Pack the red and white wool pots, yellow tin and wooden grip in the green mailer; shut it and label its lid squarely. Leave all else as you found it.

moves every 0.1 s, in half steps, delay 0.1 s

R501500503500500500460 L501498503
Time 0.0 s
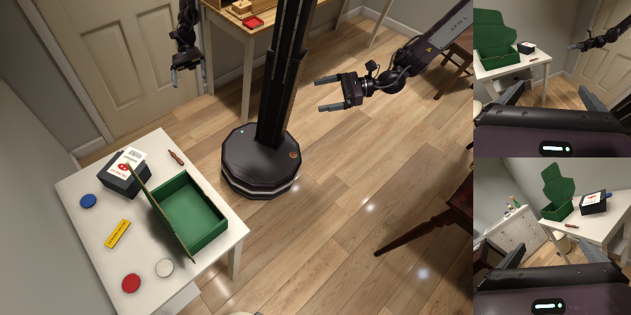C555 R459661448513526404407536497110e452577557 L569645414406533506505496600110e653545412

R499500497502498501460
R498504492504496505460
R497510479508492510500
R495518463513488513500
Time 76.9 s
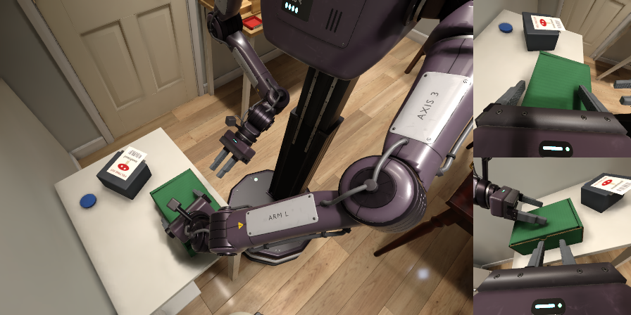C555 R486671355437553443445520581030e494605450 L462676329454564561570484570108e551578292

L507520504
L507524500
L507524500
L508524498
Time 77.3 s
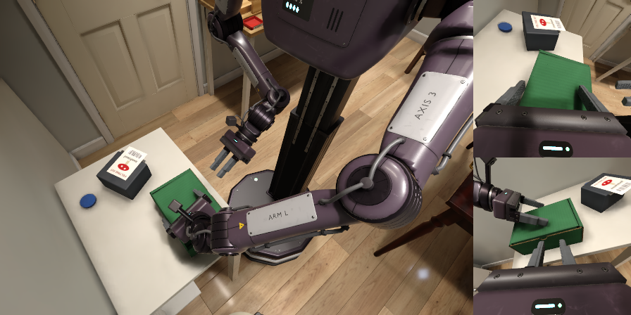C555 R487671355437553443445520581030e494605450 L462678330453562563569482570109e550579294

hold
hold
hold
L510508499
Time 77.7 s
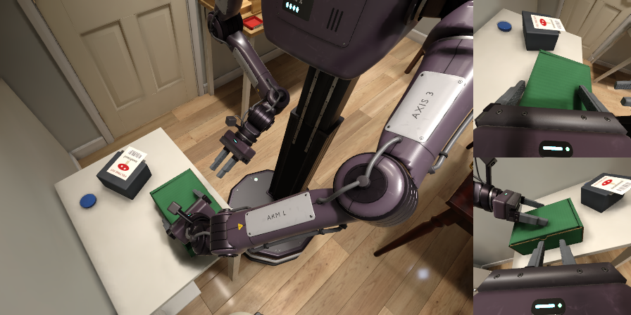C555 R487671355437553443445520581030e494605450 L462678330453562564569481570109e550580294

L510492499
L509458496491496504500
L515430491493490507460
L533450481497482512460
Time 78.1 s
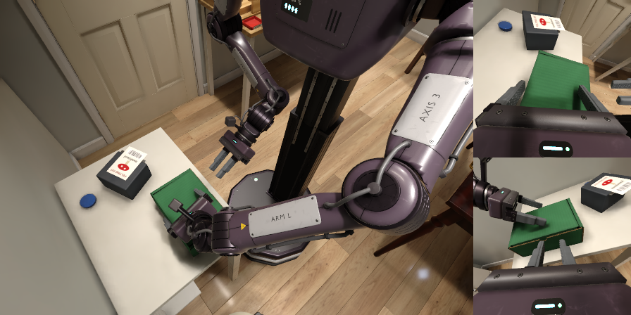C555 R486671355437553443445521581030e494605450 L463672329451564560568484572108e557574285

R503500502 L549484475498472515460
R496502507501496503500 L557500470498466515500
R488506516501492506500 L555502466499466516460
R475512529501486510500 L554504468499466516460
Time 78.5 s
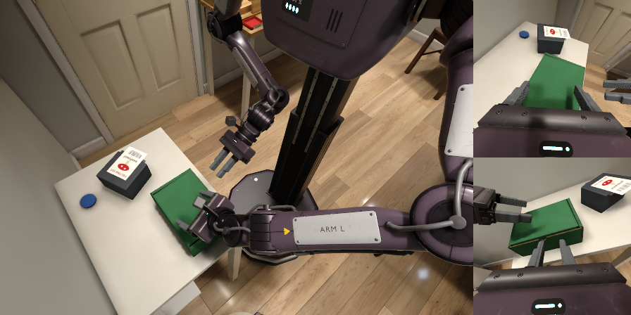C555 R486672356437552442443519580030e492604452 L474668323433559546551492585077e579576280

R463518540499478513500 L553504470500466514460
R455520548498474518500 L553504470499466516460
R451522551500472519500 L555504469499466516460
R451524551500470519500 L555504469498468515500
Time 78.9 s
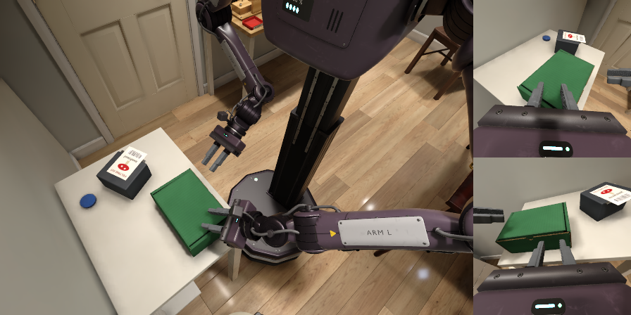C555 R477676365442545432428512569030e481598458 L486669315417550525528497596019e596580283

R451524547500470519500 L553508470498466515500
R441530526496472517500 L543528477499466516500
R432536502495474516500 L530550491499468516500
R434538477494480510500 L512568503499470516500
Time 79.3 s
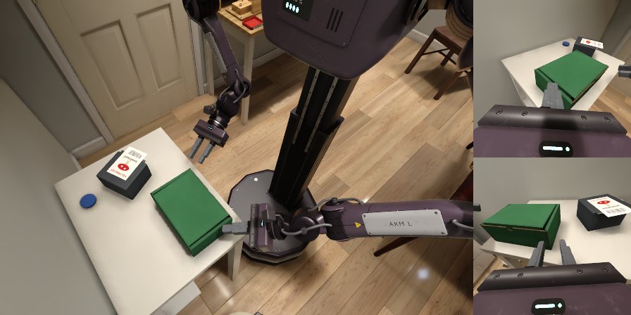C555 R464682372453537419414502551030e473594458 L496673309408540503503500600000e603588291

R444534462494486506500 L501576510498472515500
R459522467495490504500 L499560513498480511500
R478512479 L500536512498486506500
R498504485 L494516513
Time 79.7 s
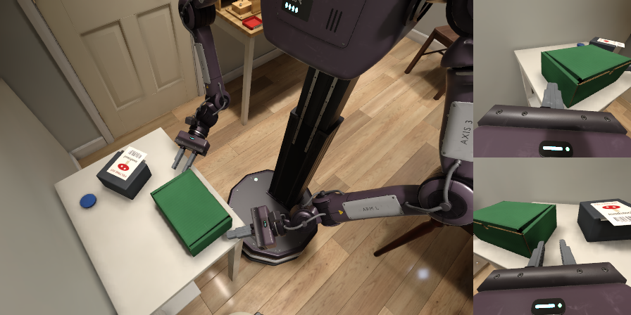C555 R453689365460531414409500541030e473598451 L497687311406531486485501599000e597602307

R512500484500500500500 L489504517
R516500486 L490500515
R512500489 L491500513
R506498494
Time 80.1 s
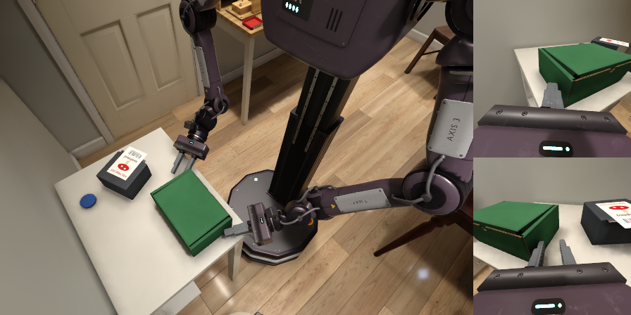C555 R454689362460531414409500541030e474599450 L495689314406531483483501599000e595604310

R505498496
L498500506502502501500
hold
hold
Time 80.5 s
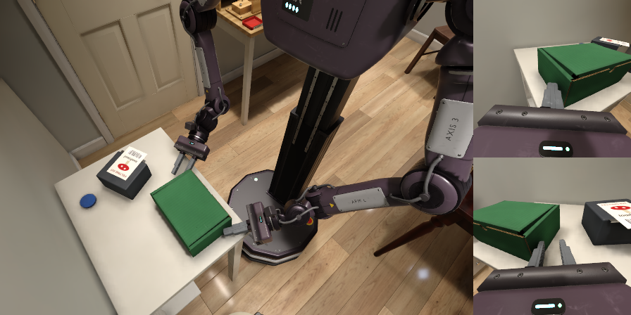C555 R454689362460531414409499542029e474599450 L495689314406531483483501598000e595604310

R503494495503498495500 L496494507505500496500
R503486492506498490500 L492488505509500489500
R500480488510500485500 L489480502512502484500
R499476487515500481500 L488474500516504482500
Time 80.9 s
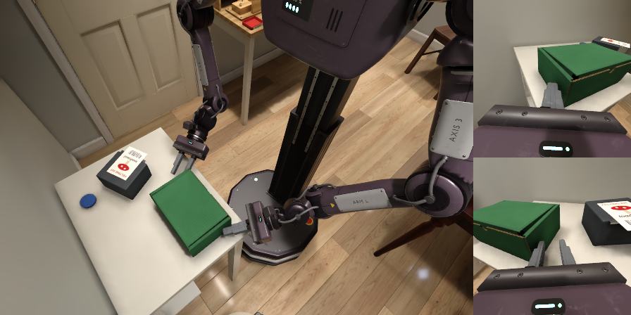C555 R454688361462536415409502542029e469595453 L494687313408537484482497598000e597600304

R497472486518498476500 L488472500520504480500
R495470485519498474500 L485470498521502478500
R494470484519498474500 L482470498521502475500
R494470484519498474500 L482470495522502476500
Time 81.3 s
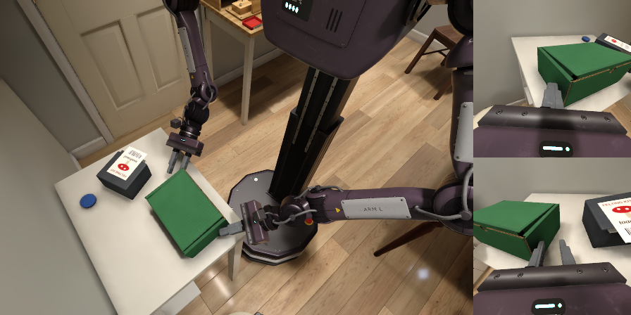C555 R451682359470554422411512543029e458583457 L491682311416553490480487597000e600592294

R490472482519498474500 L482472495522502476500
R489474481518498476500 L480474494521504478500
R491476480517498477500 L480476494520504480500
R491478480517500477500 L480476494518502479500
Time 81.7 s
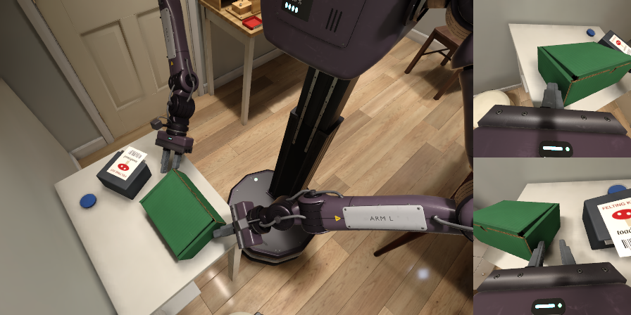C555 R448677356481570431414522545029e451574457 L488677308427568500477476594000e597585287

R492480483516500479500 L482480495517502480500
R494482484513498480500 L483482496517502485500
R495486485510498485500 L487486499513502487500
R499488487508498488500 L488488500511502490500
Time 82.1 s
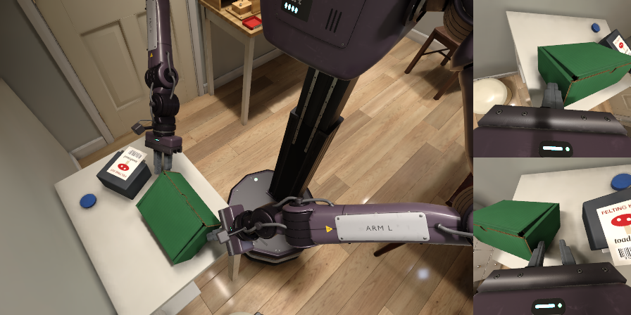C555 R444674354492579440417529549029e447571455 L484674306438578508473469591000e592583284

R502490489504498493500 L493490503508502495500
hold
R508496495498500499500
hold
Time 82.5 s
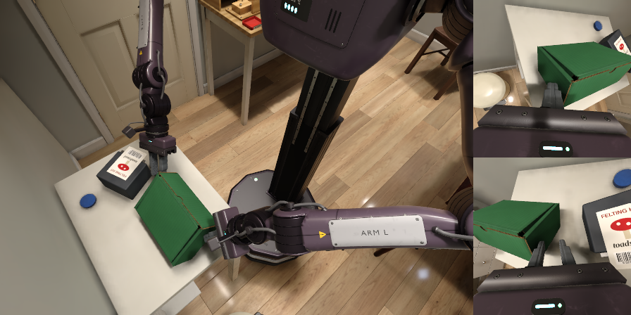C555 R443673353495582443418530549029e447571454 L483673305441580511472466590000e591582284

R509498496 L497496508
R513500499492498505500 L502500511496502507500
R519504503488498511500 L508504517491502513500
R525510509484500518500 L515510521487502520500
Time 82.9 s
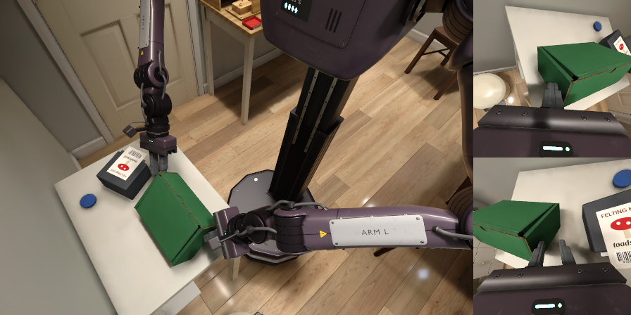C555 R444674353493580440418529549029e448571456 L484674305439579509473468591000e593583284

R529512511479500522500 L517514525482502524500
R530516512477498525500 L519518526480502528500
R529520511476498527500 L519520526479502529500e513526525
R527522510476500527500e531548492 L517522525478502531500
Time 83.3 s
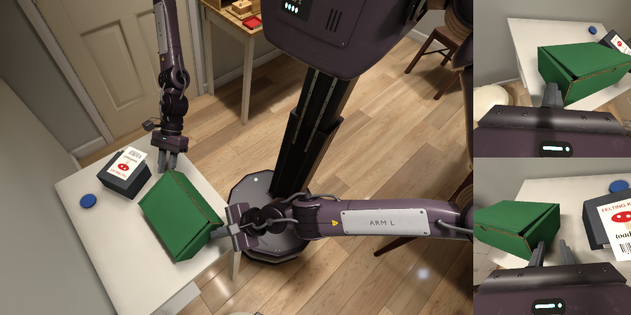C555 R448678357480568430413521545029e453577458 L488678309426567499478477595000e599587289

R525524509476500527500 L514524523476502530500
R523524508476498527500 L515524521477502528500
R523524508477498525500 L513524520481502526500
R520522506479500522500 L510522518482502524500
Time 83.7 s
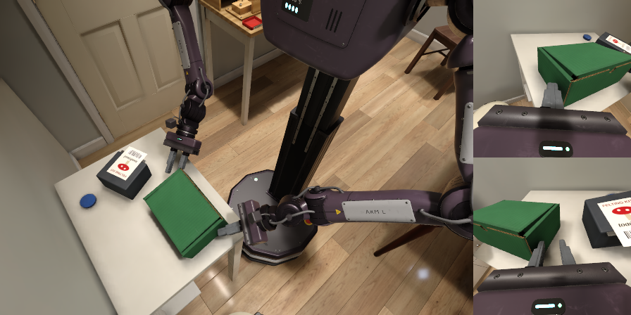C555 R452684360468550419410509542029e462589455 L492683312414549489481490598000e599596298

R517520504483500520500 L506520516484502521500
R513516501485500516500 L505518515486502517500
R512512500487500513500 L501514513490502515500
R510508499492498509500 L500508512494502510500
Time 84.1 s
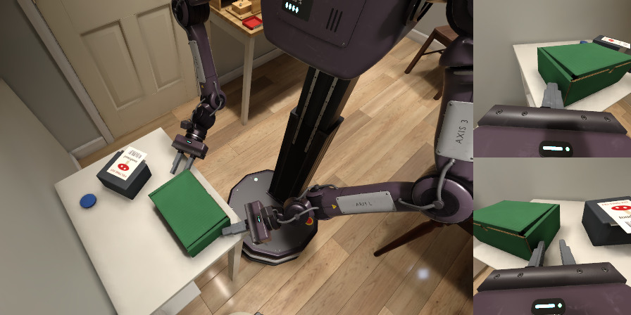C555 R454688362461535415409502542029e472598450 L494688314408534484482498598000e596603308

R507504500495498504500 L500502507497502505500
R497500508 L508500495
R488500519 L517498485
R485498524 L515490484499504497500
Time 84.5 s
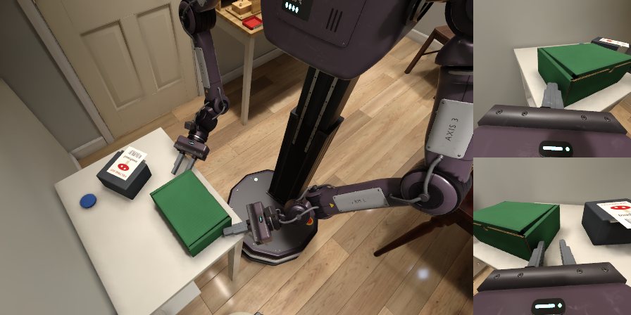C555 R454689363461531413409500541030e473598450 L496689313406531483483500598000e596603309

R488498519 L508478495500508496500
R495498508 L506458502502512489500
L510442504501518484500
L505436508500522481500
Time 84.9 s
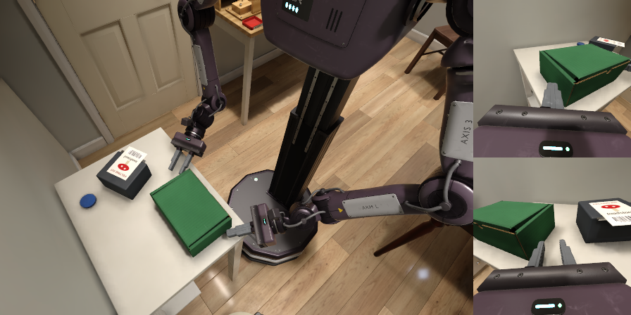C555 R451689366461531413409500541030e472598451 L497682312408537490490500599000e602594296

L498438518501524477500
L482456536500526478500
L466478550498528480500
R501500503 L455490559497528479500
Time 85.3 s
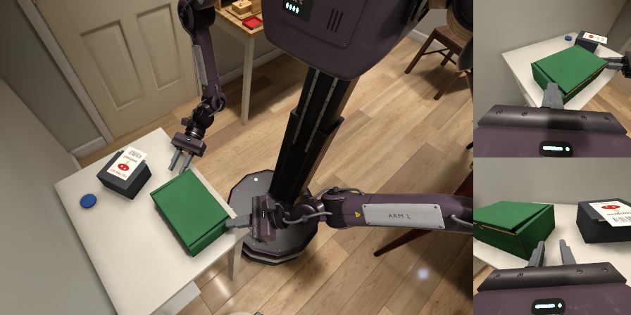C555 R451689366461531413409500541030e472598451 L495671317415552507509501600000e601583286

L452494560497526479500
L457500556496526481500
L463506547497522482500e433496493
L475520532499516487500
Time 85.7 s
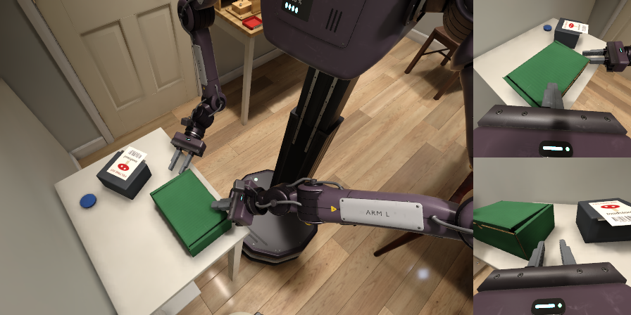C555 R451689366461531413409500541030e472598451 L485671330426564521529501596000e588582284

L488530519498510492500
L498530511499506494500
L501522506499504497500
L504514500
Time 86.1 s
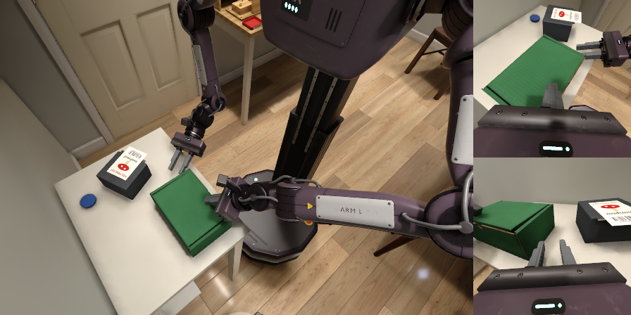C555 R451689366461531413409500541030e473598451 L482677334432569526535500594000e582584285

hold
hold
R500496504498500496500 L503492499
R501492510495500492500 L502478497498500499500
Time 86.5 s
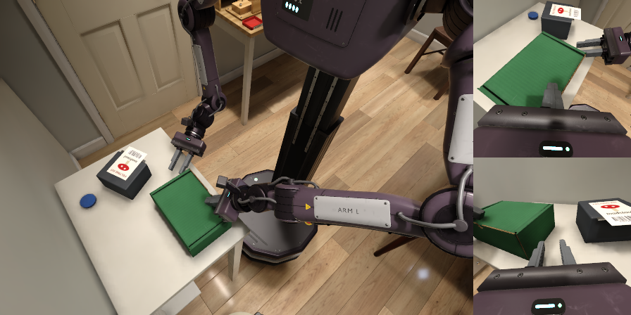C555 R451689366461531413409501541030e472597451 L482677334433569526536500593000e582584285

R500488519491502485500 L492462483498506496500
R500484526487502475500 L483454463496514495500
R498482529485502471500 L474462441495522492500
R495480530483502470500 L468476427495528490500
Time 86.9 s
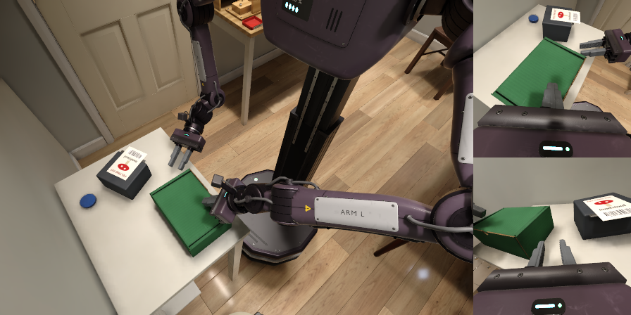C555 R451686371464529411411517541030e471594456 L479670328437572529543501590000e579577280

R495480530484502469500 L466482426495528490500
R492482528484502469500 L471484434495524490500
R488486526483502470500 L482488453495518492500
R482488524482502469500 L491492473498510496500
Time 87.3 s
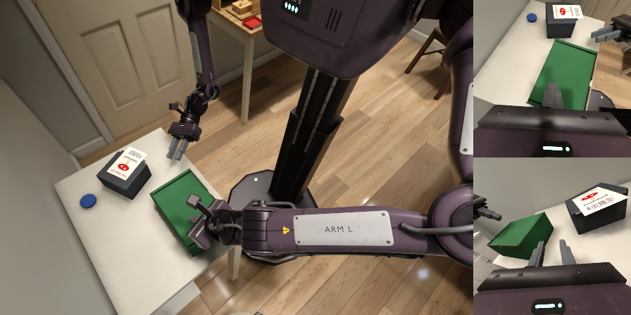C555 R449683377470526408419543539030e471591460 L471666312449578537559500580000e569569278

R478492519483502468500 L498496489499504497500
R474494514484502469500
R471496512484502469500 L503498499
R468498513484504469500
